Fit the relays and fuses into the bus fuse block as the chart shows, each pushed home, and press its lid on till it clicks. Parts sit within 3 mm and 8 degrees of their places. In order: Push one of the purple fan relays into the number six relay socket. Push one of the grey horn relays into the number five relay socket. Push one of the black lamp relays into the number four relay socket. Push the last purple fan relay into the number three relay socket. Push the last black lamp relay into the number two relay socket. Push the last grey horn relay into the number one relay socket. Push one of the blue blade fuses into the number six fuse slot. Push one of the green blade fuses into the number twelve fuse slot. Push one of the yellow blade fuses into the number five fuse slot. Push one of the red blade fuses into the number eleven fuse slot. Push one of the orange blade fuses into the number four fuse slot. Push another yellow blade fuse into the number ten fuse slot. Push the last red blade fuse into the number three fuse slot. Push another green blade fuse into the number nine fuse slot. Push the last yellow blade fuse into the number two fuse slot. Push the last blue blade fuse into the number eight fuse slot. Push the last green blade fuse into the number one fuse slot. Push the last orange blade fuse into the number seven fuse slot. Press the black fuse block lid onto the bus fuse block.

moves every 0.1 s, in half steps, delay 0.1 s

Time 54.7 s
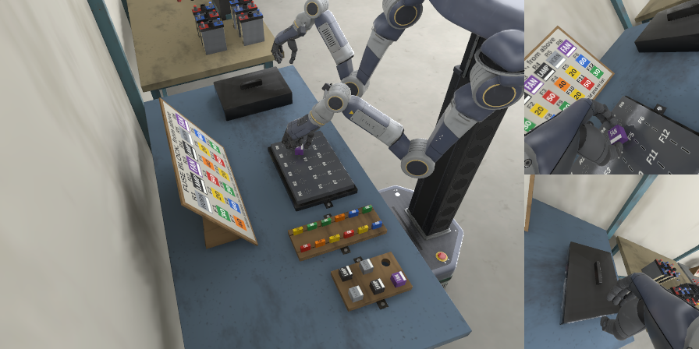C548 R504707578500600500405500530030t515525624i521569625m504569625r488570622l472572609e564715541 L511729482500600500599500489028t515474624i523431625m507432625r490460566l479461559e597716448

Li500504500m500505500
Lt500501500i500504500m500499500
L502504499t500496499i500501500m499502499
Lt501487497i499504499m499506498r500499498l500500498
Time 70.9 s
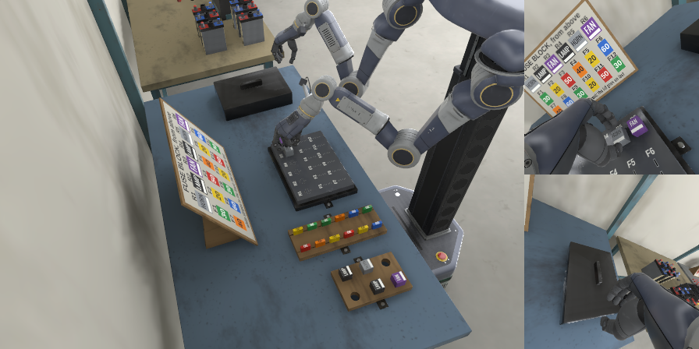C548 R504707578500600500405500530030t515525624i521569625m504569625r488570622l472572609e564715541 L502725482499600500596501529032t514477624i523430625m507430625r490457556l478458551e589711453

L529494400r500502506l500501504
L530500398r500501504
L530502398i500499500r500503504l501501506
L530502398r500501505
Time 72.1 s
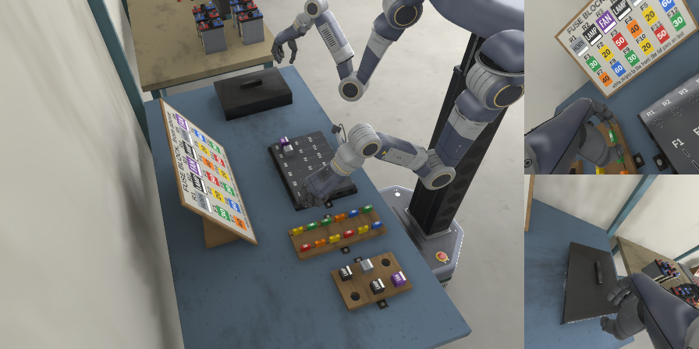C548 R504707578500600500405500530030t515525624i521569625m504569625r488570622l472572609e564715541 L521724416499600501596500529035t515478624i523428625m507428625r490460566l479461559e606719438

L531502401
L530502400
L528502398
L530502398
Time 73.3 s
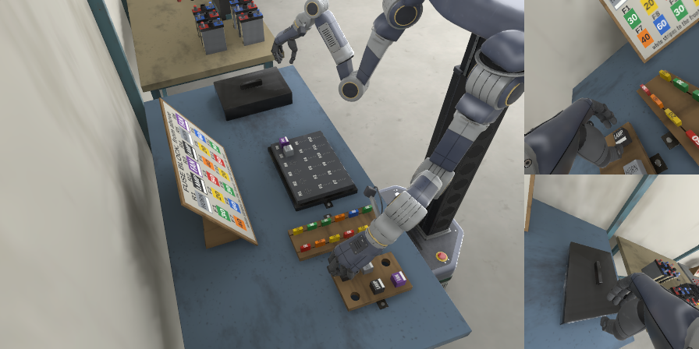C548 R504707578500600500405500530030t515525624i521569625m504569625r488570622l472572609e564715541 L534731372500600500596500529035t515478624i523428625m507428625r490460566l479461559e601717429

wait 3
L501500502
hold
hold
L502502501
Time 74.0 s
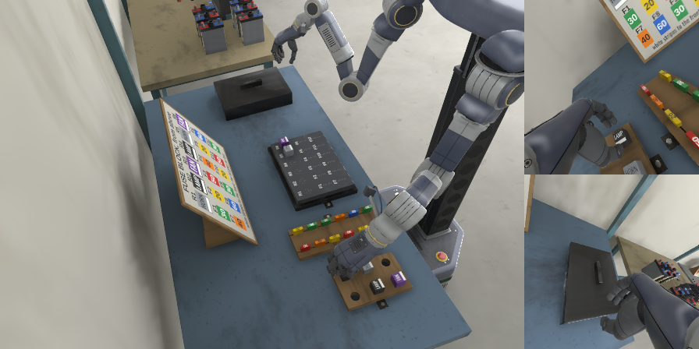C548 R504707578500600500405500530030t515525624i521569625m504569625r488570622l472572609e564715541 L534731372500600500596500529035t515478624i523428625m507428625r490460566l479461559e601717429

hold
L502510501
L502526499
L502534499t500495500i500504500m500505500
L504532501
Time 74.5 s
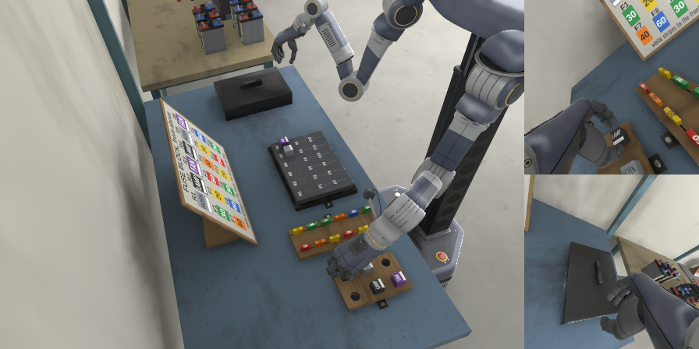C548 R504707578500600500405500530030t515525624i521569625m504569625r488570622l472572609e564715541 L534735372500600500596500529034t515478624i523429625m507429625r490460566l479461559e602717430

L502522501i500504500m500505500
L502512501t500496500i500504500m500505500
Lt500501500i500504500m499500500
Li500502500
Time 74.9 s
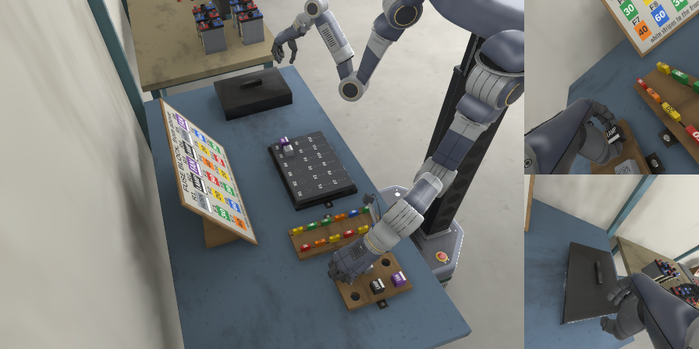C548 R504707578500600500405500530030t515525624i521569625m504569625r488570622l472572609e564715541 L534738372500600500596500529026t515474625i524434625m507434626r490460566l479461559e604718431

Lt501492498i500502499m500504498
Lt502482495i499505498m500508497r500500497l500500498
Lt502477493i499508497m500511496l501500497
Lt502479494i499509498r500500497
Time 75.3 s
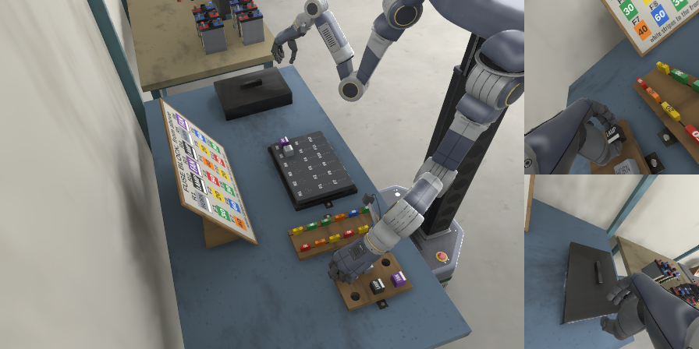C548 R504707578500600500405500530030t515525624i521569625m504569625r488570622l472572609e564715541 L534738372500600500596500529023t515472624i523434625m506434625r490460563l479461558e604718431

Lt502481494r500500497l501499497
L500490500
L500472500r500500497l500500498
L500448508r500499497l500500498
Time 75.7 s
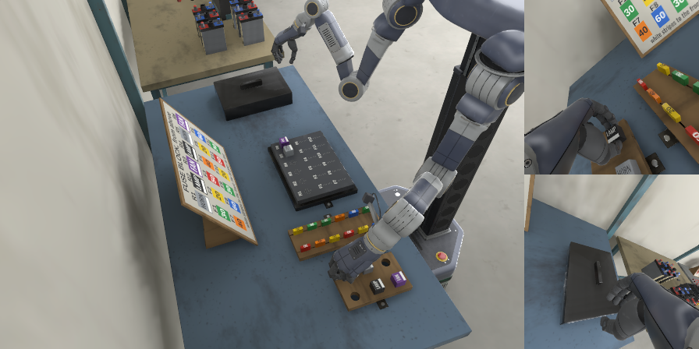C548 R504707578500600500405500530030t515525624i521569625m504569625r488570622l472572609e564715541 L534735372500600500596500529023t515472624i524434625m507434625r490460560l479460555e603718431

L496428520500502500500
L489436545t501481494r500499498l500499498
L480468573
L477494593r500499498l500499498
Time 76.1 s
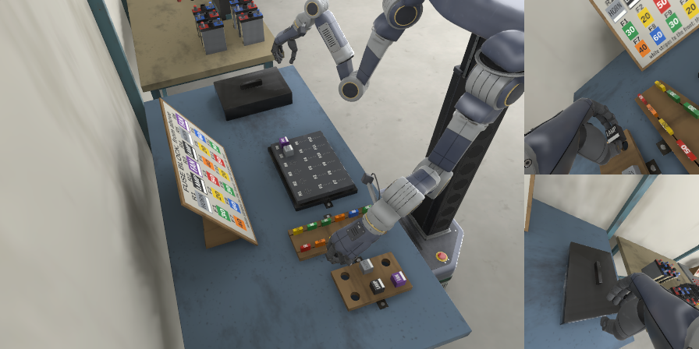C548 R504707578500600500405500530030t515525624i521569625m504569625r488570622l472572609e564715541 L531723381500600500596500528023t515472624i524434625m507434625r490459558l479459552e600717431

L475500599
L475500599
L475502597r499499499l500499500
L475502597
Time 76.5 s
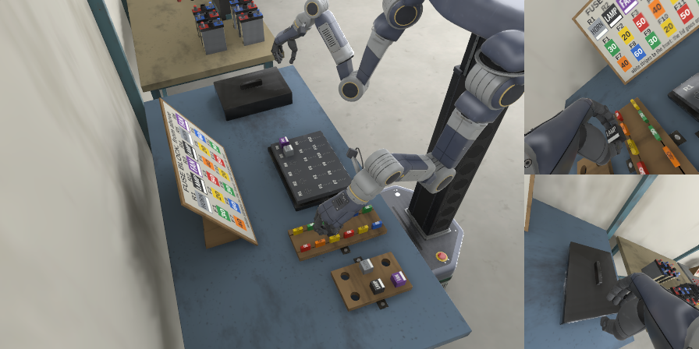C548 R504707578500600500405500530030t515525624i521569625m504569625r488570622l472572609e564715541 L525723403500600500596500528023t515472624i524434625m507434625r490458556l478459551e605719437

L475502597502502501500
L474500596
L474500596
L475500597
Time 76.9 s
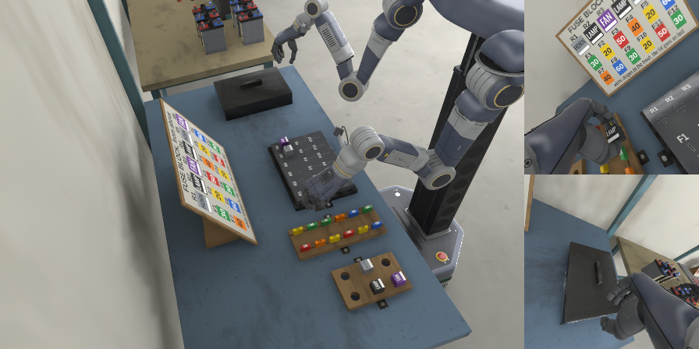C548 R504707578500600500405500530030t515525624i521569625m504569625r488570622l472572609e564715541 L519723424500600500596500528023t515472624i524434625m507434625r489457556l478458551e605719440

L475502597
L474502596
L475500597
L475500597499502502500
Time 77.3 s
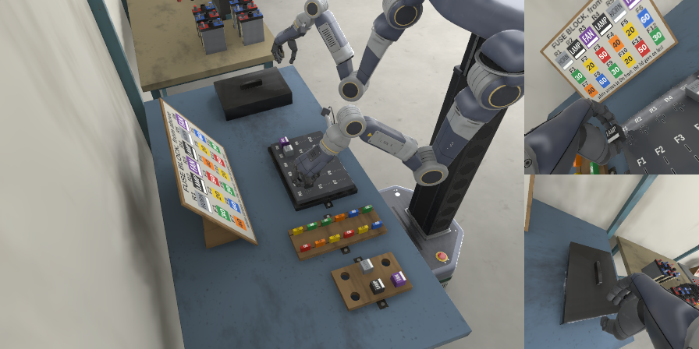C548 R504707578500600500405500530030t515525624i521569625m504569625r488570622l472572609e564715541 L513723446500600500596500528023t515472624i524434625m507434625r489457556l478458551e601718443

L475502597
L475502597
L476502595
L480512575
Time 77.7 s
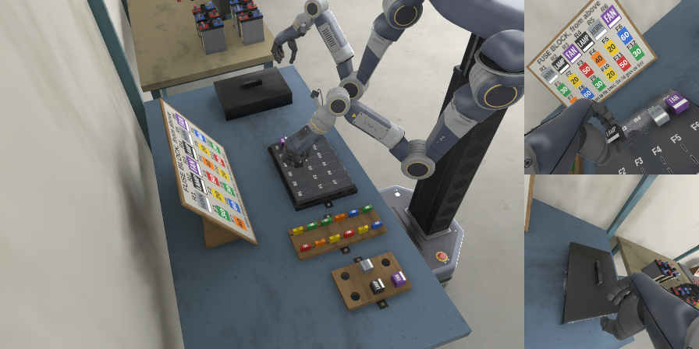C548 R504707578500600500405500530030t515525624i521569625m504569625r488570622l472572609e564715541 L507724467499600500596501527023t515472624i524434625m507434625r489457556l478458551e594715449

L488526547
L496528520
L503516505
hold
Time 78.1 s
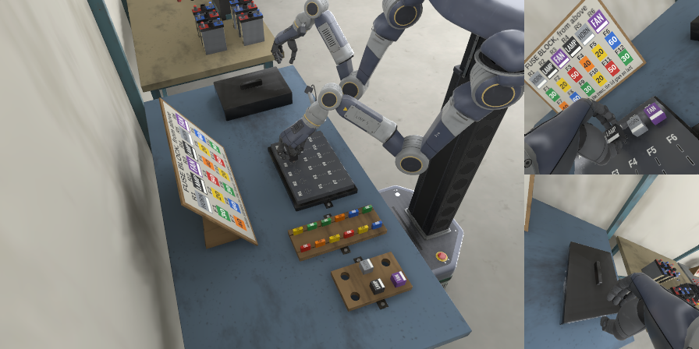C548 R504707578500600500405500530030t515525624i521569625m504569625r488570622l472572609e564715541 L505728473499600500596501527023t515472624i524434625m507434625r489457556l478458551e593714450

hold
hold
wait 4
L501504496499498504500
L501506496498496506500
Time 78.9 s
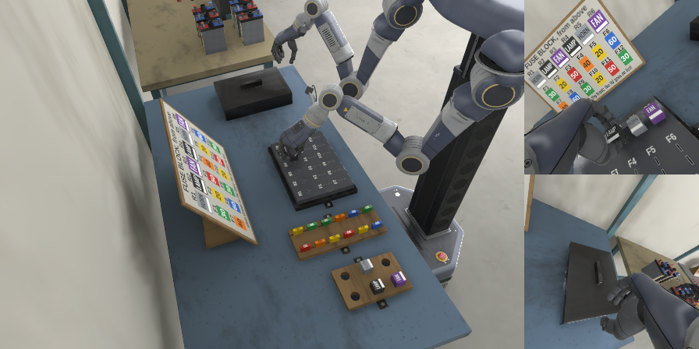C548 R504707578500600500405500530030t515525624i521569625m504569625r488570622l472572609e564715541 L505728473499600500596501527023t515472624i524434625m507434625r489457556l478458551e594714450

L502508499
L502510501
L502512499
L502512499
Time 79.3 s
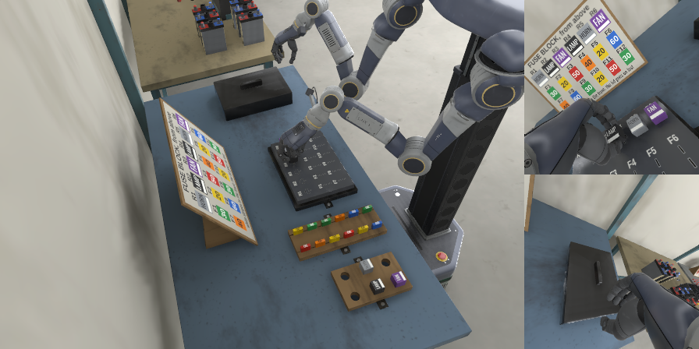C548 R504707578500600500405500530030t515525624i521569625m504569625r488570622l472572609e564715541 L505730473497600499596504529023t515472624i524434625m507434625r489457556l478458551e595715450

hold
hold
hold
L502516499497498503500
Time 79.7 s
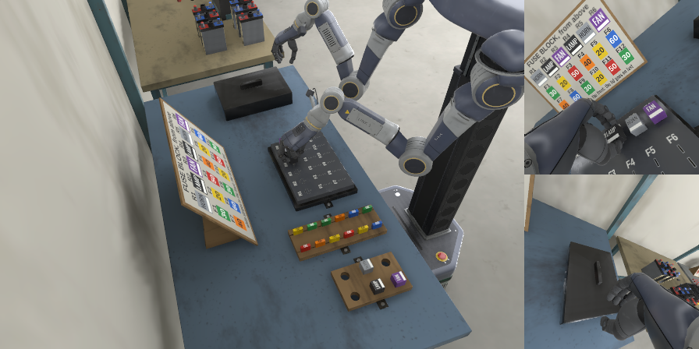C548 R504707578500600500405500530030t515525624i521569625m504569625r488570622l472572609e564715541 L505730473496600499596504528023t515472624i524434625m507435625r489457556l478458551e595715449

L504524501496500507500
L504526501496500505500
L502526499
hold
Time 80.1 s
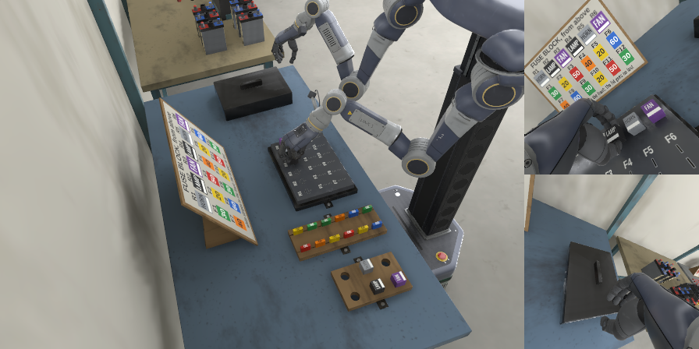C548 R505706578500600500405500530030t515525624i521569625m504569625r488570622l472572609e564715541 L505732473492600497595509529023t515472624i524435625m507435625r489457556l478458551e598716449

hold
L503518497
hold
Lt502486496i499507498m499508497
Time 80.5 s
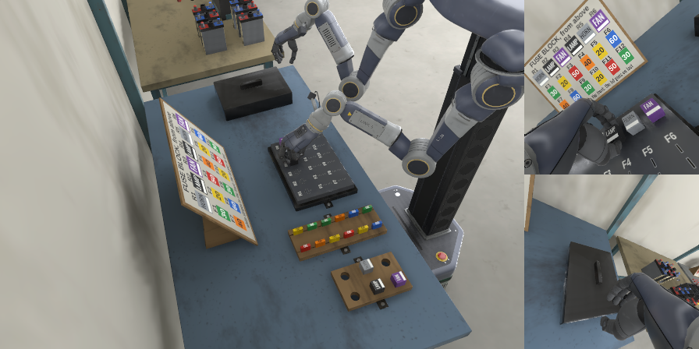C548 R504707578500600500405500530030t515525624i521569625m504569625r488570622l472572609e564715541 L505733473492600497595508529023t515472624i524435625m507435625r489457556l478458551e598716449

L502508499t500495499i500502499m500503499
L501502498t500501500i500499500m500499500
L501498498t500502500i500498500m500498500
L502490499t500503500i500497500m500497500
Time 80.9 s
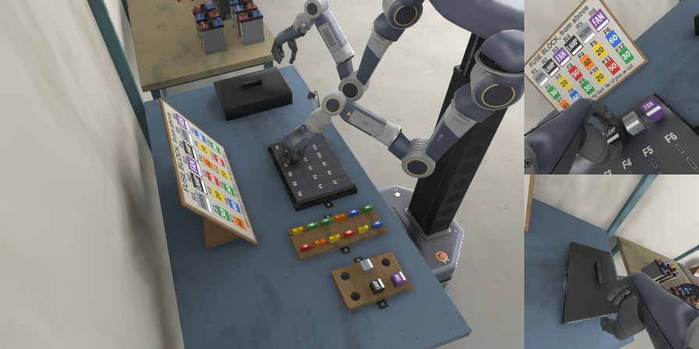C548 R504707578500600500405500530030t515525624i521569625m504569625r488570622l472572609e564715541 L505733473493600497595507529027t515475624i524433625m506433625r489457556l478458551e597716449

L503470497t500503500i500496500m500497500
L507454490t500502500
L525462459i500497500m500497500r500502503l500500502
L542478429501500498500r500502506l501502505
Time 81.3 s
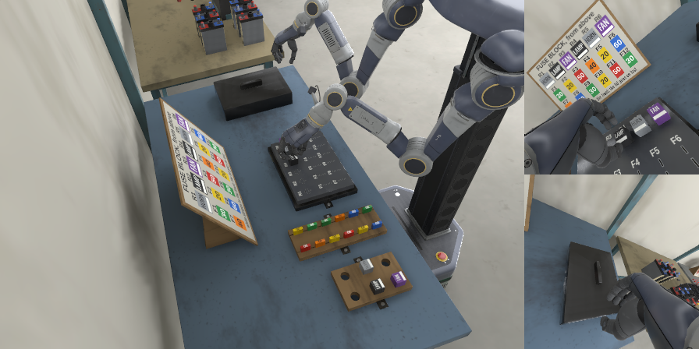C548 R504707578500600500405500530030t515525624i521569625m504569625r488570622l472572609e564715541 L507725469493600497595508529033t515477624i524429625m506430625r490458556l478458552e597716449

L551492413t500501500r501502506l501503504
L551498411501500498500r500500503l501502504
L551502411r500500502l500500503
L553502413501500498500r500500502
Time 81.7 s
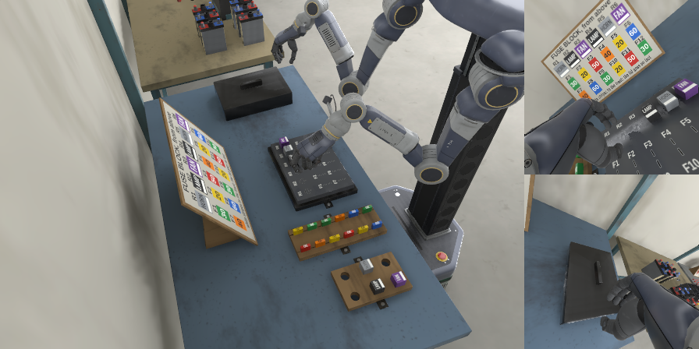C548 R504707578500600500405500530030t515525624i521569625m504569625r488570622l472572609e564715541 L518724450494600497595506529035t515478624i524428625m506428625r490460562l478461557e608720443

L553502413501500498500r500500502l500500502
L551502411501500498500r500500502
L551502411501500498500r500500502
L551502411l501500501
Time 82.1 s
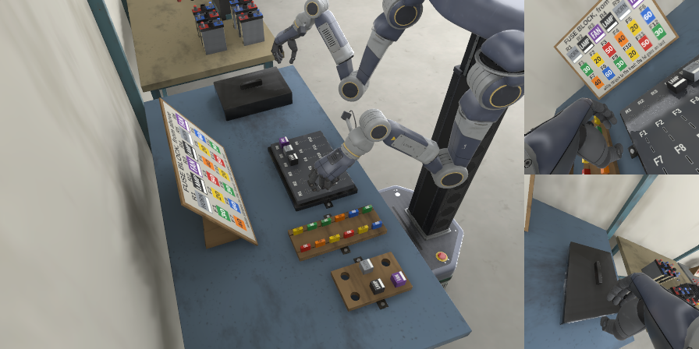C548 R504707578500600500405500530030t515525624i521569625m504569625r488570622l472572609e564715541 L529724431495600498596505529035t515478624i524428625m506428625r490460565l478461559e618721442

L551502413501500496500r500500501
L551502413
L551502411
L553502411
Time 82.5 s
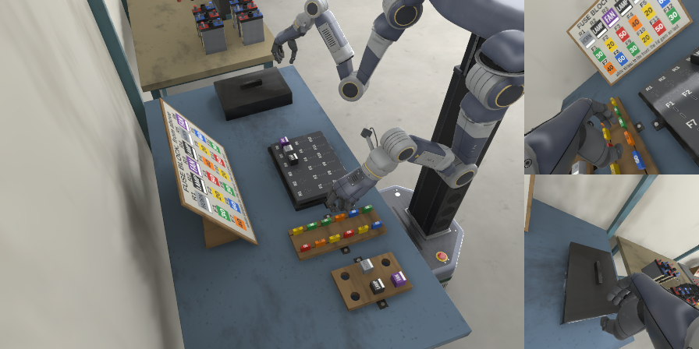C548 R504707578500600500405500530030t515525624i521569625m504569625r488570622l472572609e564715541 L541724411497600499596504529035t515478624i524428625m506428625r490460566l479461560e623722442

L551502413501498498500
L551502413
L551502411499500496500
L551502411
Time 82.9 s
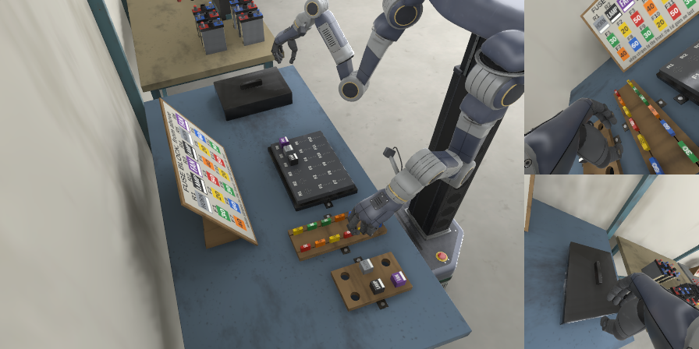C548 R504707578500600500405500530030t515525624i521569625m504569625r488570622l472572609e564715541 L552724392498600499596502529035t515478624i524428625m506428625r490460566l479461560e619721441

L551502413501500498500
L551502413
L550510415501500498500
L545520424
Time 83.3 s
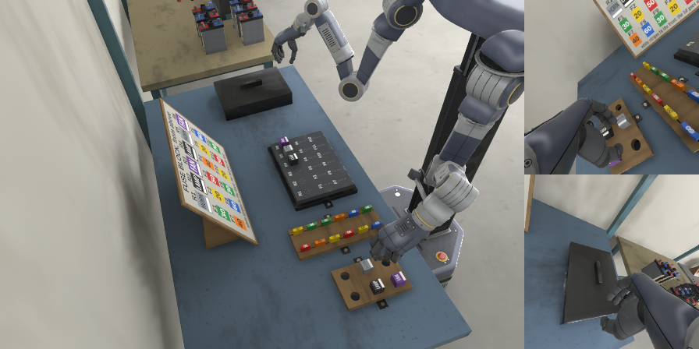C548 R504707578500600500405500530030t515525624i521569625m504569625r488570622l472572609e564715541 L563725373499600500596501529035t515478624i524428625m506428625r490460566l479461560e610720434

L529532450
L515538477
L506528493
hold
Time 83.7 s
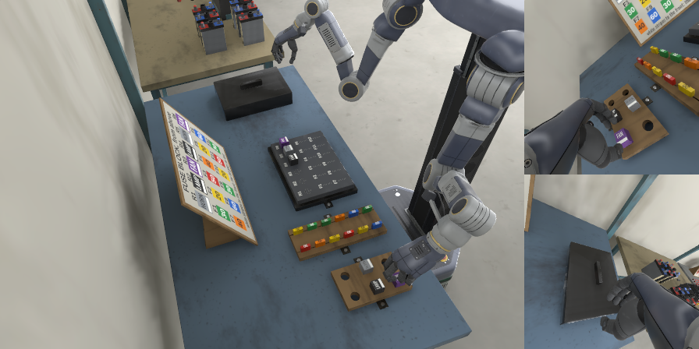C548 R504707578500600500405500530030t515525624i521569625m504569625r488570622l472572609e564715541 L567731366500600500596500529035t515478624i524428625m506428625r490460566l479461560e610720432

hold
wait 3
L499500502
hold
L501502502
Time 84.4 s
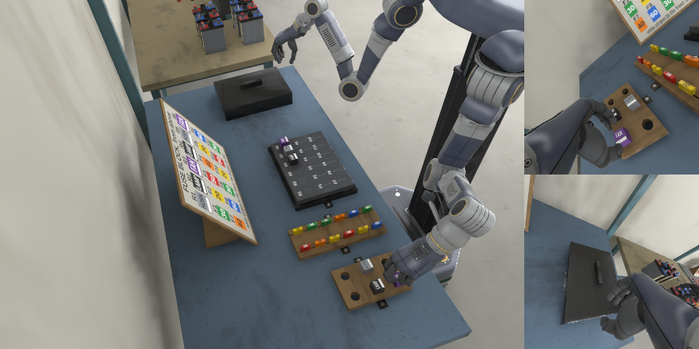C548 R504707578500600500405500530030t515525624i521569625m504569625r488570622l472572609e564715541 L567731366500600500596500529035t515478624i524428625m506428625r490460566l479461560e610720432

hold
hold
L502516501
L502530501t500497500i500503500m500503500
